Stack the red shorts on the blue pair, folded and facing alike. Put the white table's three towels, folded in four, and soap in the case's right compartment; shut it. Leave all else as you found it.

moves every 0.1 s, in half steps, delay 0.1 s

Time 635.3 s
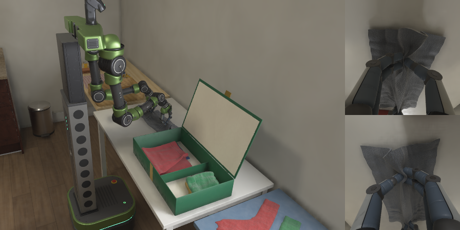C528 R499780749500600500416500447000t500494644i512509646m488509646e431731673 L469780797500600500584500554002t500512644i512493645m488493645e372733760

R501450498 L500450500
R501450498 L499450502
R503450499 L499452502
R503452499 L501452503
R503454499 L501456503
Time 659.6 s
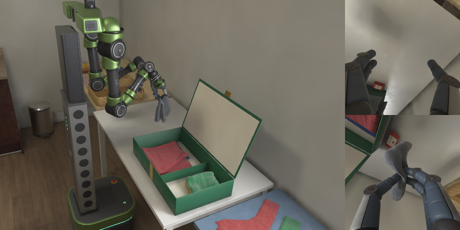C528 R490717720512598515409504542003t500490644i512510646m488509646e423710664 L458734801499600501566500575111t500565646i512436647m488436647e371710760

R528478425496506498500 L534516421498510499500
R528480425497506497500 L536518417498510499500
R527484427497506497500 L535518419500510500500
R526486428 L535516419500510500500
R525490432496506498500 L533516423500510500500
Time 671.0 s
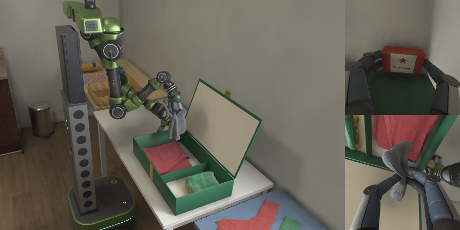C528 R515712660512599506424506564003t500490644i512510646m488509646e426710662 L502783710501600500588499548083t500551646i512451647m488451646e414696737

L493448506
L494448508500498500500
L490448513500496500500
L489448519500492500500
L483446527500490500500
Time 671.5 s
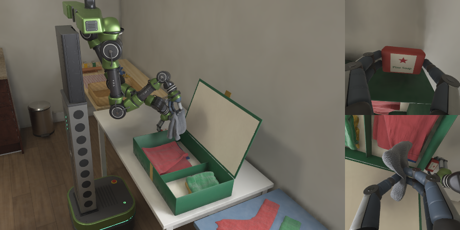C528 R515712660512599506424506564003t500490644i512510646m488509646e426710662 L501773711501600500587499549083t500551646i512451647m488451646e410699740

L477446536499490502500
L473444545499490502500
L468444551502488501500
L467446557502488501500
L464450560502486501500
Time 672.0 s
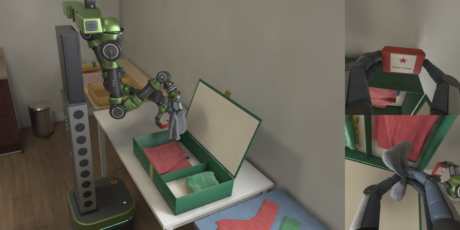C528 R515712660512599506424506564003t500490644i512510646m488509646e426710662 L497762720500600500583500556083t500551646i512451647m488451646e403703744

L463454562500484500500
L463456562500482500500
L461456561500480500500
L460458563500478500500
L460458563500478500500
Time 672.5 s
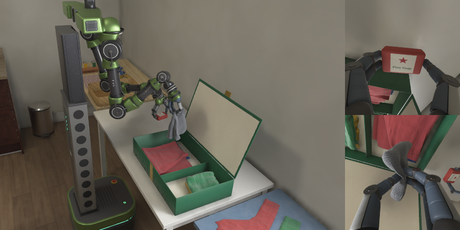C528 R515712660512599506424506564003t500490644i512510646m488509646e426710662 L490753731500600500576500565083t500551646i512451647m488451646e396706749

L461460566500478500500
L460462568502478501500
L459464569502476501500
L458466567502478501500
L458468567500478500500
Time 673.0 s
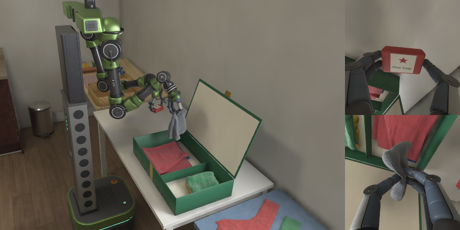C528 R515712660512599506424506564003t500490644i512510646m488509646e426710662 L482745744500600500565500576083t500551646i512451647m488451646e389708754

L459470565500480500500
L461474566500480500500
L463476562500480500500
L464478560502480501500
L464480558502482501500
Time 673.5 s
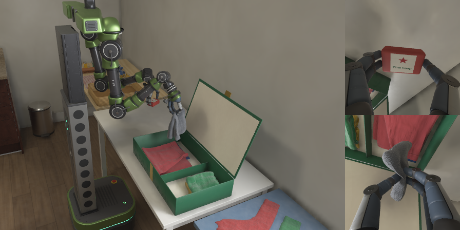C528 R515712660512599506424506564003t500490644i512510646m488509646e426710662 L474740758500600500553500585083t500551646i512451647m488451646e383709757

L465484557502484501500
L466486555500484500500
L468488551500486500500
L468490551500486500500
L469492548500486500500
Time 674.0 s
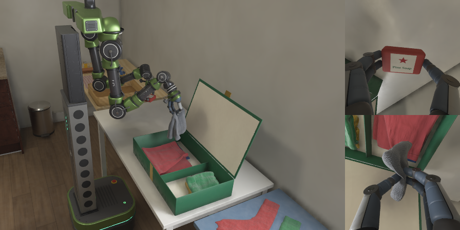C528 R515712660512599506424506564003t500490644i512510646m488509646e426710662 L467736771500600500541500591083t500551646i512451647m488451646e379710759

L469492548500486500500
L471494544500488500500
L479496532502492501500
hold
hold
